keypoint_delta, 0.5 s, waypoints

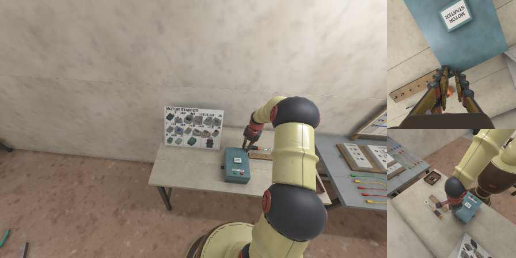R 351 850 590, 0 100 -1, -85 1 53, 15. Base. Camera 972, 0 75 67, 100 0 0

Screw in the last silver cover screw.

R500501500487500508512499492 B500500500
